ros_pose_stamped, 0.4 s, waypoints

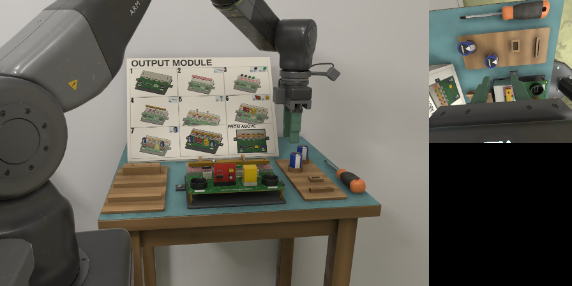R 455 -499 108, 0 1 -100, -100 8 0, 41. Base. Camera -345 -162 360, 94 -18 -30, -19 -98 0
pose: {position: {x: 0.4550, y: -0.4993, z: 0.1084}, orientation: {x: -0.679, y: 0.734, z: 0.004, w: 0.001}}
gripper: {position: 0.0410}
base: {forward: 0.0000, left: 0.0000, turn_left: 0.000}

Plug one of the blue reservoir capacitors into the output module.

pose: {position: {x: 0.4739, y: -0.5252, z: 0.0785}, orientation: {x: -0.679, y: 0.734, z: 0.002, w: -0.001}}
base: {forward: -0.0001, left: 0.0002, turn_left: 0.000}
